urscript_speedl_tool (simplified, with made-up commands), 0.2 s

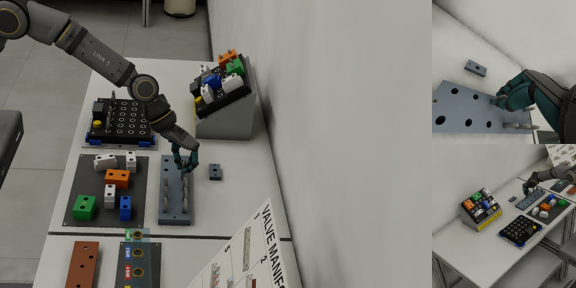R -9 823 1149, 1 100 0, 92 0 -38, 4, tips 12 29 105, 17 45 106, 4 45 104. Base. Camera 880, 4 55 84, 100 -8 0

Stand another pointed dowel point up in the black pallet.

speedl(in_tool([0.118, -0.141, -0.049, 0.17, 0.12, 0.00]), a=5)
rq_move(255)
set_thumb([0.000, 0.000, 0.000])
set_index([0.000, 0.000, 0.000])
set_middle([0.000, 0.000, 0.000])
set_base([0.000, 0.000, 0.00])
